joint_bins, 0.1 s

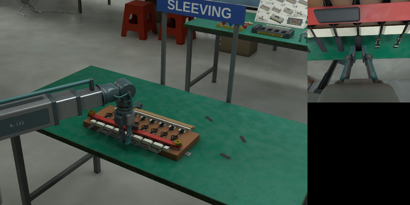R joints -7 92 69 69 0 -92 -26, 641 72 47, -1 0 -100, 54 -84 -1, 16. Torso joints 546. Base. Camera 186 -1218 903, 37 81 -45, 91 -41 1

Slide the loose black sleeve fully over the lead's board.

128 128 128 128 128 128 128 125 128 128 128 128
